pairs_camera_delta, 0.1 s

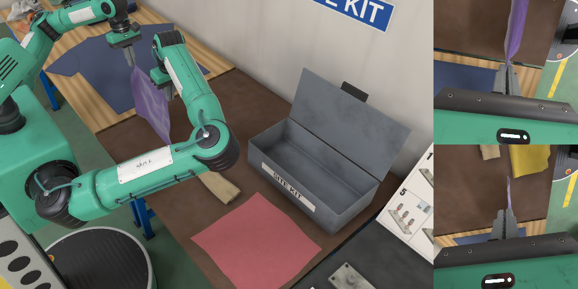R -155 -160 1195, -10 60 79, -79 44 -43, 3. L -311 -302 1336, 15 79 59, -79 46 -41, 3. Base. Camera 1012, -2 -70 -71

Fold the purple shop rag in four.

R: position x=+15 y=-1 z=+15 rotation rx=+0.0 ry=+0.1 rz=+0.0 grip=+3 | L: position x=+15 y=-2 z=+15 rotation rx=+0.1 ry=+0.1 rz=-0.1 grip=+3 | base forward=+0 left=+0 turn_left=+0.0
